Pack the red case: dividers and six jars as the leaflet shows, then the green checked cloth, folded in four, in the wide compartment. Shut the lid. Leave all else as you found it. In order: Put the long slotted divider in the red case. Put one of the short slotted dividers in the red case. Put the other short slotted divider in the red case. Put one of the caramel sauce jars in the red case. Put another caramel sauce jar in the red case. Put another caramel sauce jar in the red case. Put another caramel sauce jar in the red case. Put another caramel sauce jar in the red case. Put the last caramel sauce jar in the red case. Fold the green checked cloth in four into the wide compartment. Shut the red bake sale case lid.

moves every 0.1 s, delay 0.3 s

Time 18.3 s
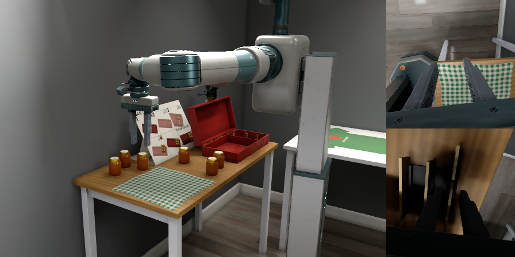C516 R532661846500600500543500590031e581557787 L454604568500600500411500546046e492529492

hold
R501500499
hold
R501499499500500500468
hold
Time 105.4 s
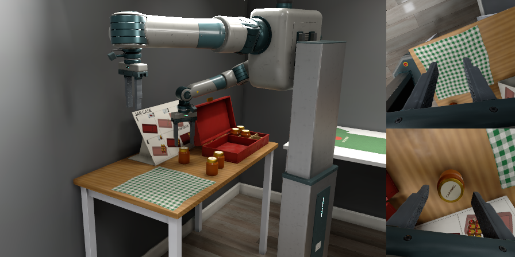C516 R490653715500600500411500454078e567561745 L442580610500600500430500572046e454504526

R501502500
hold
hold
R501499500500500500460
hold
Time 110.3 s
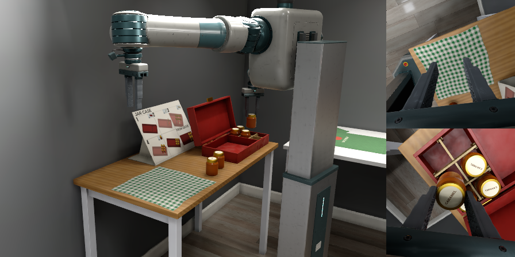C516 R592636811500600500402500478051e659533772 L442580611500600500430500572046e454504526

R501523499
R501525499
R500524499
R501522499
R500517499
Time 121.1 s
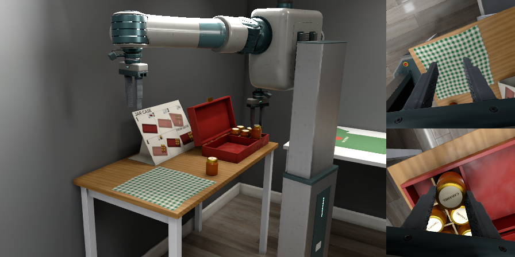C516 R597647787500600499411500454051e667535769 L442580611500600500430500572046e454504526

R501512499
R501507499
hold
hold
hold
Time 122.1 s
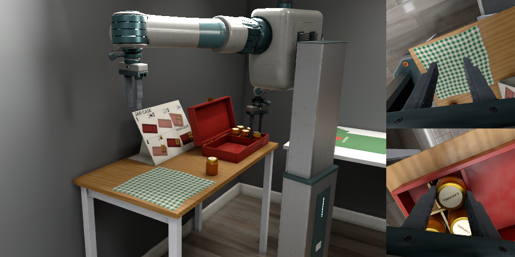C516 R596657786500600499411500454051e663540769 L442580610500600500430500572046e454504526

R501497499
R501488499
R499478498
R494471490
R487470478500500500503e501488503
R476477461
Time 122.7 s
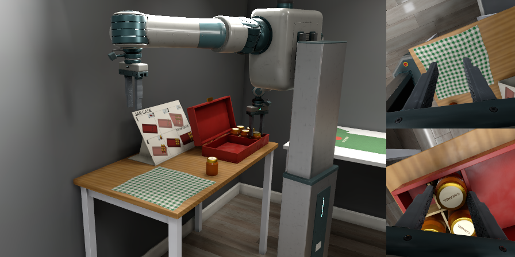C516 R597657786500600499411500454062e663540769 L442580610500600500430500572046e454504526

R466485447
R458493435
R455496431500500500505
R455497430
R455497430
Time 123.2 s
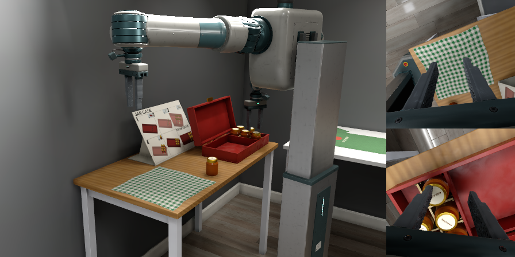C516 R590647776500600500411500454065e663537770 L442580610500600500430500572046e454504526

R455496430e449528501
R455496430500500501504e443529499
R455496430
R455497429500500500503
R455497429
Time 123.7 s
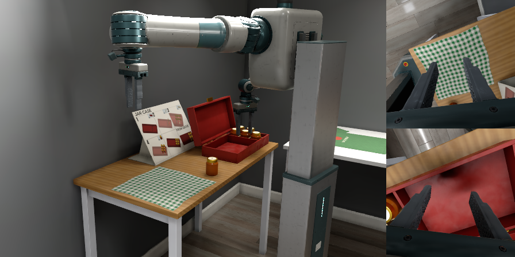C516 R571646748500600500411500454070e647547771 L442580610500600500430500572046e454504527

R455496429
R456496430
R456496430500500501504
R456497430
R456497430
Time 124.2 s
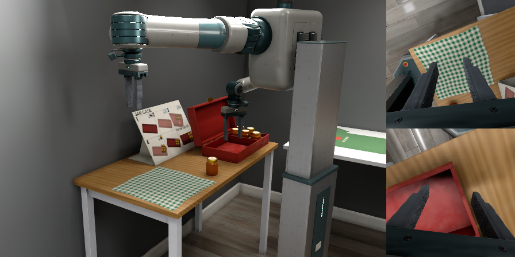C516 R552645719500600500411500455077e620561766 L442580610500600500430500572046e454504526

R458497434
R462496440500500500503
R470496452
R479497465
R489498480
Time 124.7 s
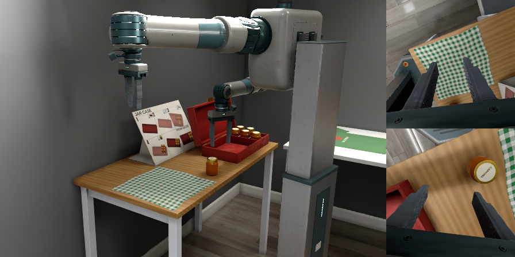C516 R536644693500600500411500455081e591572752 L442580610500600500430500572046e454504526

hold
hold
hold
hold
hold
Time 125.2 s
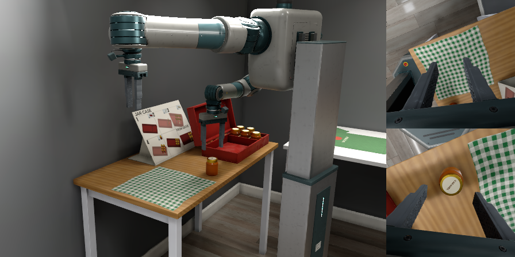C516 R525643676500600501411501455084e578575741 L442580610500600500430500572046e454504527

hold
hold
R502500501
hold
hold
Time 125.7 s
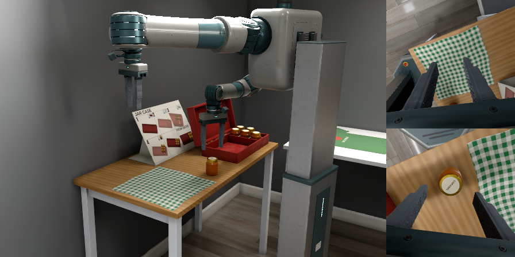C516 R525643676500600500411500455084e578575741 L442580610500600500430500572046e454504527

hold
R501509500500500500496
R501520500499500500494
R502531499
R502535499
R502534499
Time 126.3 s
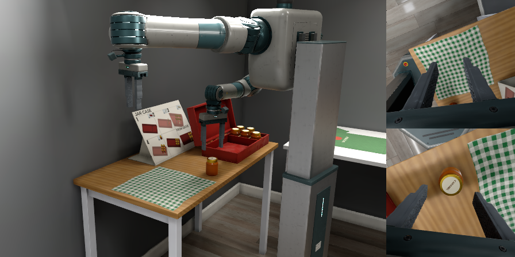C516 R525643676500600500411500455080e578575742 L442580610500600500430500572046e454504527

R501528500500500501500
R501518500
R501509500
hold
hold
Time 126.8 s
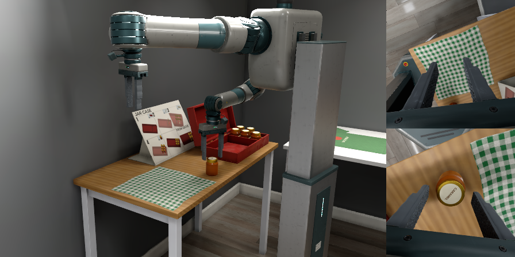C516 R525657676500600499411500455078e581580739 L442580610500600500430500572046e454504527

hold
R502499500500500500460
hold
hold
hold
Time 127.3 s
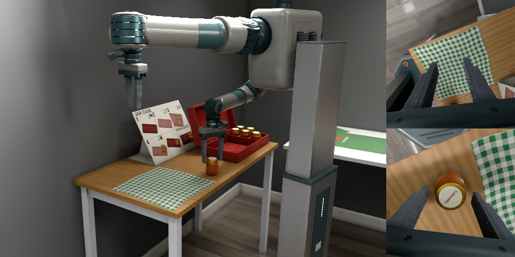C516 R525659676500600500411500454078e582581738 L442580610500600500430500572046e454504527

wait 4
R501489500
R502478501
R505465506e500488511
R511458515e506484519
R521455529500502500500
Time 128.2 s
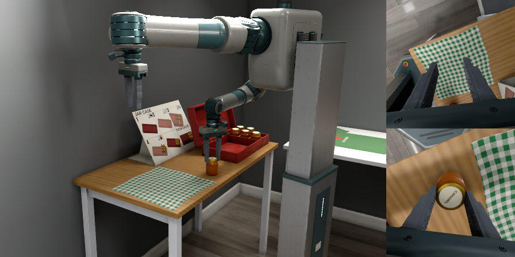C516 R525659676500600500411500454051e582581738 L442580610500600500430500572046e454504527

R529454542500503500500
R535454552500504500500
R538454556500503500500
R539454557500503500500
R539454557501503500500
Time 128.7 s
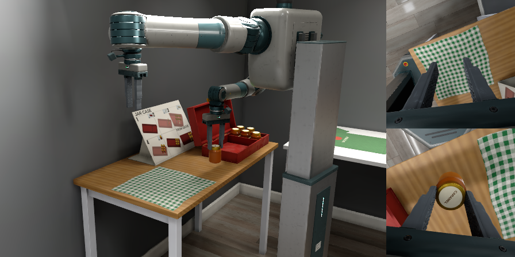C516 R530643683500600500410500456051e586574748 L442580610500600500430500572046e454504527

R539454556501504499500
R539453556501504499500
R539454557500504499500
R540455558500504500500
R541460560500504500500
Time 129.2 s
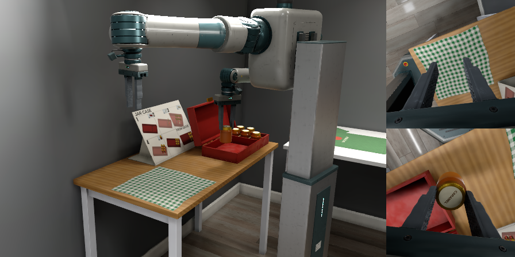C516 R545624707499600500408499460051e607559766 L442580610500600500430500572046e454504526

R542467562500504500500
R544480564500504500500
R545492566500504500500
R545507566501504500500
R544518565501504499500
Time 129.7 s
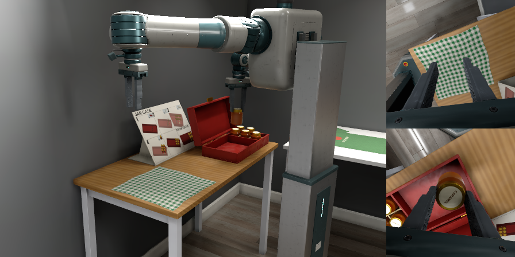C516 R561607731499600499406499465051e634540775 L442580610500600500430500572046e455504526

R543526564501504499500
R542529563
R542531562501503500500
R542532561501504500500
R542532561501504500500
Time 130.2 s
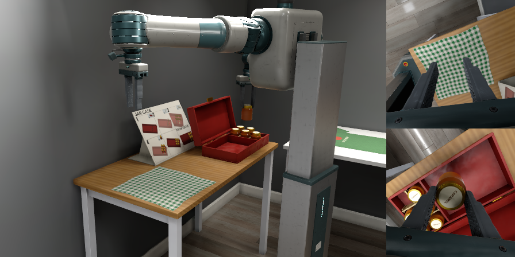C516 R578610758500600499404500471051e661531772 L442580610500600500430500572046e455504526

R542532560501504500500
R540530558501503500500
R536527552501503500500e504500498
R529521541e500501500
R520514530501502500500e498501501
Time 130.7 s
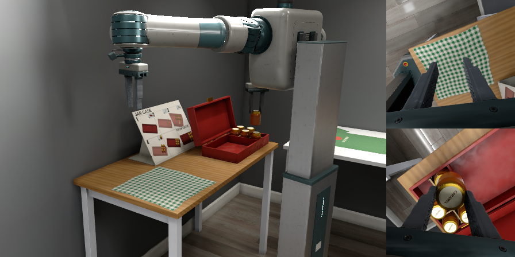C516 R595624784500600499403500475051e673528767 L442580611500600500430500572046e454504526

R512507517
R505502507501501500500
hold
hold
hold
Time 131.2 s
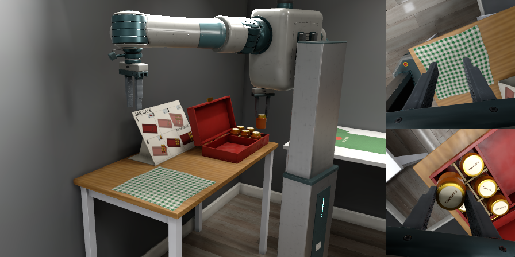C516 R606633801500600499402500479051e675528767 L442580611500600500430500572046e454504526

hold
hold
R500498498
hold
hold
R500498498
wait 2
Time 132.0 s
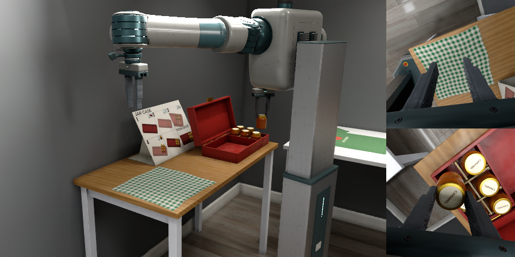C516 R606634801500600500402500479051e675529767 L442580611500600500430500572046e454504526

hold
R500508499
R500517498
R500525498
R500527499
R500525500
R501523499
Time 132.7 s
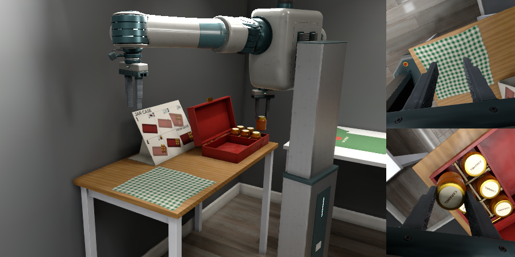C516 R606637801500600500402500479051e674530767 L442580611500600500430500572046e454504526

R500523499
R500525499
R500524499
R500522499
R501517499
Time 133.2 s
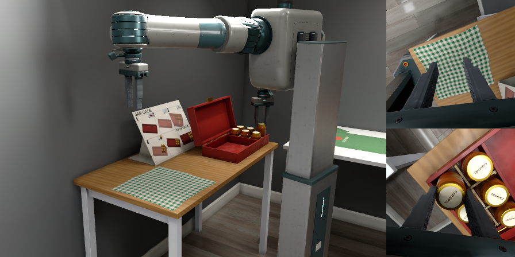C516 R606648801500600500402500479051e670535767 L442580611500600500430500572046e454504526

R501513499
hold
R501502499
hold
R501500499
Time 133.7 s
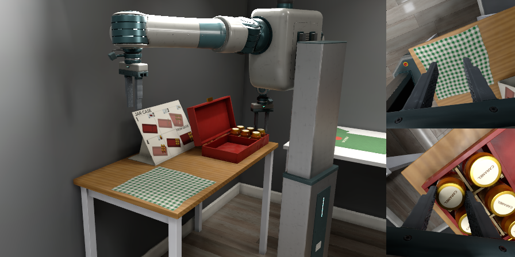C516 R606657801500600500402500479051e667540767 L442580611500600500430500572046e454504526

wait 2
R501501499500500500511 L501509499500499500500
R501499499 L502521499500498500500
R501490499 L503539499500496500500
R499478498 L504554499500494500500
R493470492500501500500 L505567499500493500500
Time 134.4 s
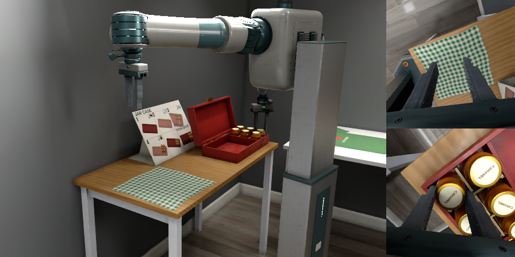C516 R606657801500600500402500479062e667541767 L442580611500600500430500571046e454504526

R483468482500503500500 L506575498500493500500e488512518
R469476466500506500500 L506578498501492500500e487513523
R457485453500509500497 L506579498501492501500
R448492443500510500500 L505575498501492501500
R445494440499511500500 L505568498501493501500e490527524
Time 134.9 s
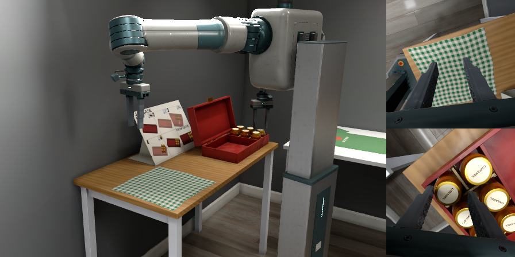C516 R604650799500600500402500480062e669537767 L444602611500600499425501566046e452508531

R444494438499511500500 L504553499501495500500e493524518
R443494438499511500500 L504538499501497500500
R444495438500511500500e453524505 L502521499501498500500
R444495438500511501496
R444495439500511501500 L501502500
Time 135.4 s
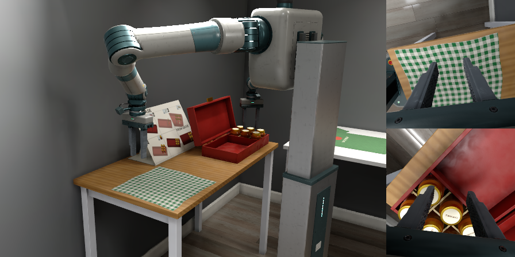C516 R584645777500600500400500494059e661542769 L445632610500600499418501558046e447517540

R444495438500511500496 L501500500
R444495438500511500500
R444495439500511500500
R444495439500511500500
R444495439500511501500
